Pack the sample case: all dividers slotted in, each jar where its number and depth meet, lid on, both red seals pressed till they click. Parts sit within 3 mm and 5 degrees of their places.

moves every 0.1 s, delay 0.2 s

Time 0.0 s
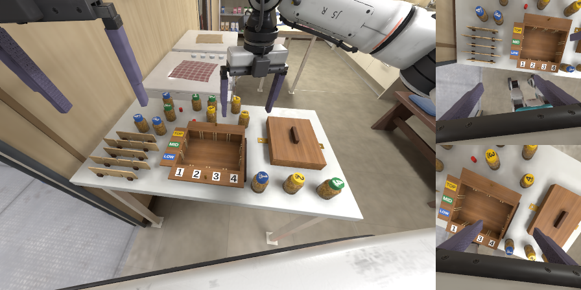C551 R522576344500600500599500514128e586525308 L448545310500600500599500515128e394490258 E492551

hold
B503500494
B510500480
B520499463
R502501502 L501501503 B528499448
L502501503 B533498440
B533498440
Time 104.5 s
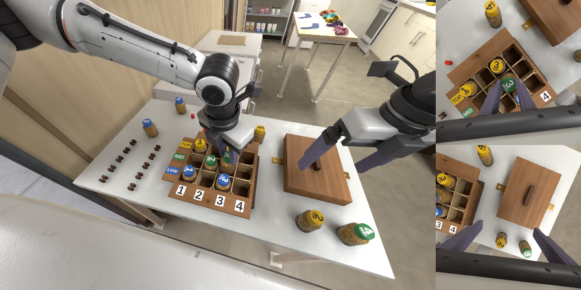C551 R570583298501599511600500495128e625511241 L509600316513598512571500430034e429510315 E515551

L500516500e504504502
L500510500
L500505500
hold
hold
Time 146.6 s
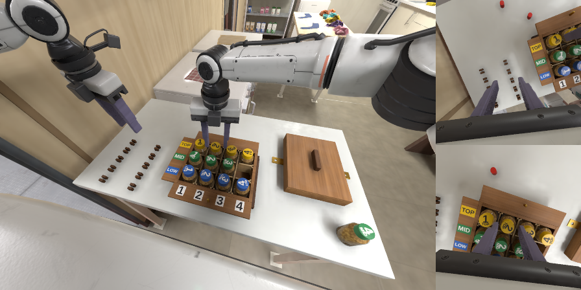C551 R500602332500600501600500491051e559520287 L433583334505599509589500455051e374525279 E515551

R541486471e546481483
R542491470e546486481
R543494469e545488478
R544497469
R544499469
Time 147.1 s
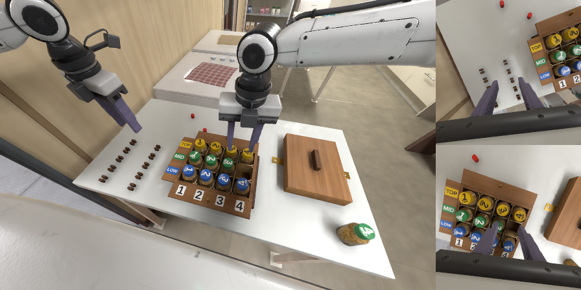C551 R520592318500600502600500491051e582508279 L433583334505599509589500455051e373525279 E515551

R544500470
R544501469e539500468
R544502469e537501465
R543504469e535505463
R543505470e534509460
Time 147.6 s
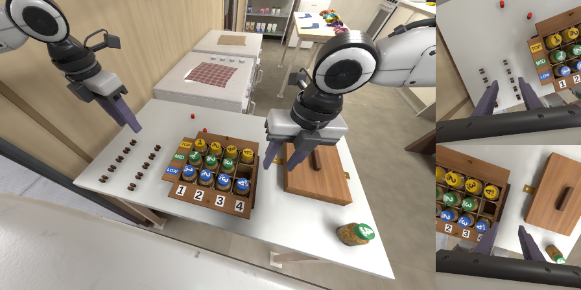C551 R545591300500600502600500491051e610506259 L433583334505599509589500455051e373525279 E515551

R544506470e531512457
R544506470
R543507469
R543509470498500499500
R542511471
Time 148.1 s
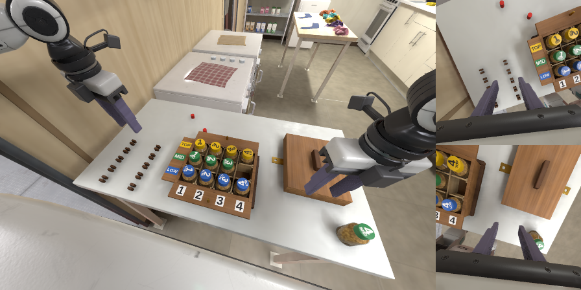C551 R567594285500600501600501491051e625512239 L433583334505599509589500455051e373525279 E515551

R542513471
R536515475
R525516482
R515512490
R506506497
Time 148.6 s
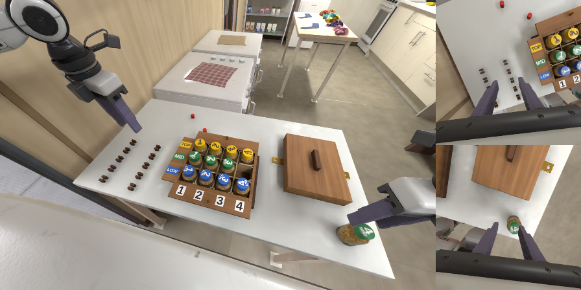C551 R588600270499600500600501491051e634528211 L433583334505599509589500455051e373525279 E515551

hold
hold
hold
R500509500
R500519501
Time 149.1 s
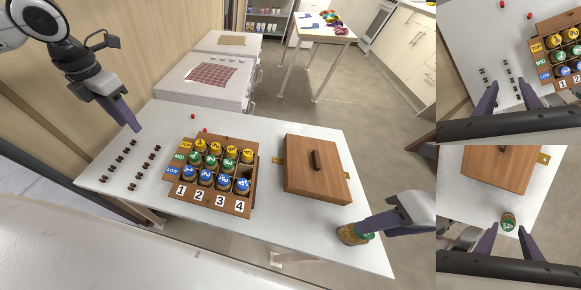C551 R592603267500600500600500491051e635531206 L433583334505599509589500455051e373525279 E515551

R500519501
R500514500501500500500
R499508500
hold
R500500500
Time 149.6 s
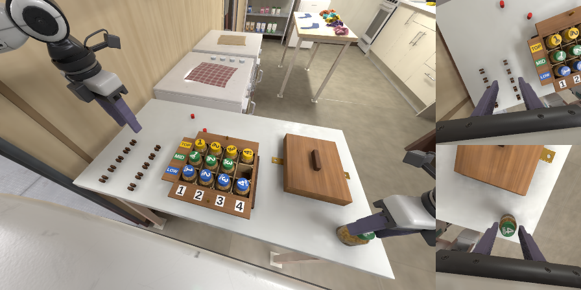C551 R592610268500600500600500491051e635532207 L433583334505599509589500455051e373525279 E515551

hold
R500499500500500500480
hold
hold
hold
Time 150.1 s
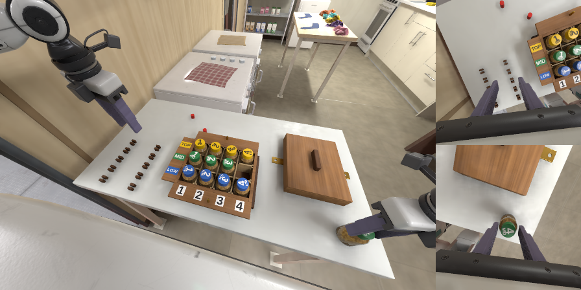C551 R592611268500600500600500491051e635532207 L433583334505599509589500455051e373525279 E515551

hold
hold
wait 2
R500498500
R498488502500500501496
R494476504
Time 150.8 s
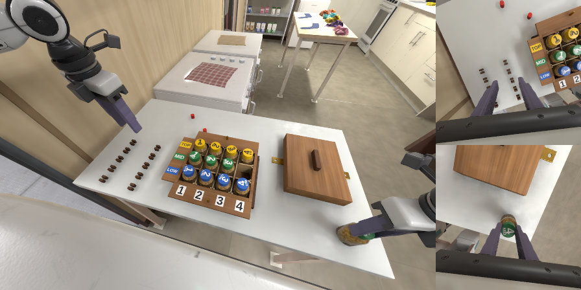C551 R592611268500600500600500491034e635532207 L433583334505599509589500455051e373525279 E515551

R482469512
R470467519
R462471525
R458476527500500500500
R456480527
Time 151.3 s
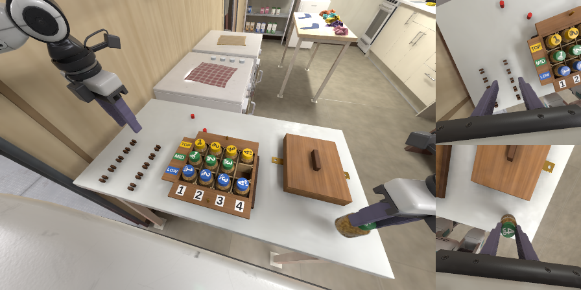C551 R582597274500600500600500491034e633522222 L433583334505599509589500455051e373525279 E515551

R456483527
R456486528
R455488529e469481545
R455490529e465483542
R455491529e464488539
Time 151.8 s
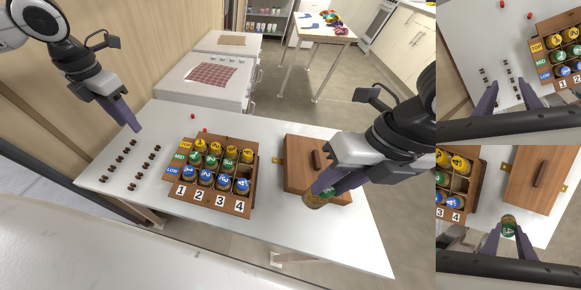C551 R561588287501600500600499491034e622511245 L433583334504599510589500455051e373525279 E515551

R454494529e461493538
R454498529e459496535
R455504529e459500532
R459510527e461505528
R471516520e472509520
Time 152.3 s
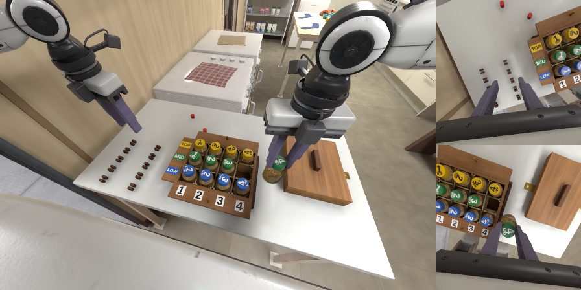C551 R534585304501600499600499491034e596505271 L433583334504599509589500455051e373525279 E515551

R484519511e485510512
R495512505
hold
R501500500
hold
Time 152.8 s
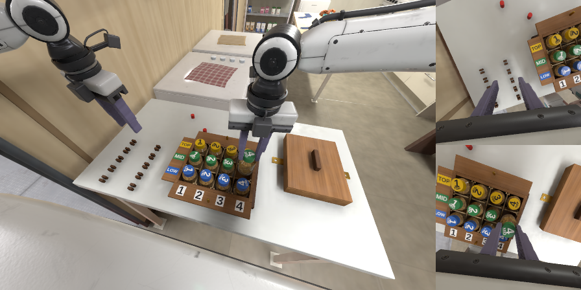C551 R522592312500600500600500491034e587509277 L433583334505599509589500455051e373525279 E515551

R500501500
R500505500501500500500
R499510500502499500500
R500514500
R500515500
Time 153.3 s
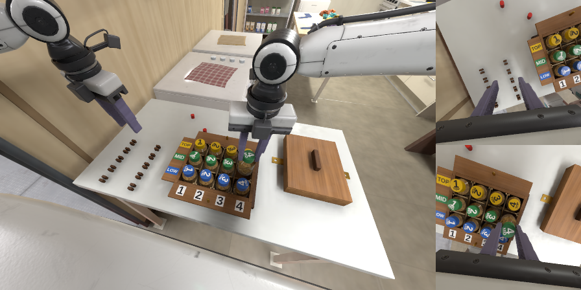C551 R522594312500600502600500492034e588510278 L433583334505599509589500455051e373525279 E515551

R500518500
R500520500
R500521500
R500520500e497506503
R500516500
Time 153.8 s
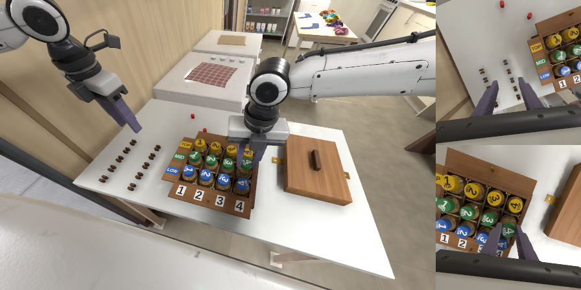C551 R522604312500600502600500492034e587515280 L433583334505599509589500455051e373525279 E515551

R500510500
R500504500
hold
hold
R500501500500500500516
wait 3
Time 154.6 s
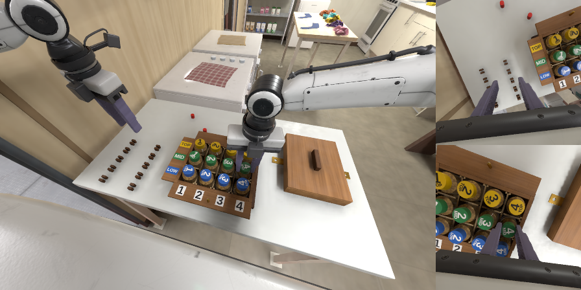C551 R522609312500600502600500492034e587516281 L433583334505599509589500455051e373525279 E515551

hold
hold
R501494500
R502484500500501500500
R510478502500502500500
